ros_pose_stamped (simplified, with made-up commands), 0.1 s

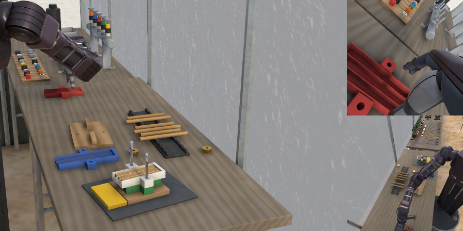R 613 -21 48, 0 0 -100, 83 55 0, 81, tips 13 -8 104, 20 84 106, 5 86 105, -8 34 55, -18 33 50. Base. Camera -1231 -935 676, 90 24 -35, 26 -96 2
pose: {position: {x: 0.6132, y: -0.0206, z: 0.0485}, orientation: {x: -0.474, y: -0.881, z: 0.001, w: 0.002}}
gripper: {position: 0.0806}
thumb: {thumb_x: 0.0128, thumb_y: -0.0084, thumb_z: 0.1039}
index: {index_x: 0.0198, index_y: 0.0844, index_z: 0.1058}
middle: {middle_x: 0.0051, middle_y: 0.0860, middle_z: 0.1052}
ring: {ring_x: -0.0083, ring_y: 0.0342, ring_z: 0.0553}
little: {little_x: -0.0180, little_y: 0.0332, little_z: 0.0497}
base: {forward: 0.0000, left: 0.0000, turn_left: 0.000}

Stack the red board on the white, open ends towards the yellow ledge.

pose: {position: {x: 0.6137, y: -0.0215, z: 0.0350}, orientation: {x: -0.474, y: -0.881, z: 0.001, w: 0.002}}
gripper: {position: 0.0702}
thumb: {thumb_x: 0.0128, thumb_y: -0.0010, thumb_z: 0.1043}
index: {index_x: 0.0199, index_y: 0.0832, index_z: 0.1056}
middle: {middle_x: 0.0051, middle_y: 0.0813, middle_z: 0.1052}
ring: {ring_x: -0.0083, ring_y: 0.0344, ring_z: 0.0553}
little: {little_x: -0.0174, little_y: 0.0328, little_z: 0.0501}
base: {forward: -0.0002, left: -0.0001, turn_left: 0.000}
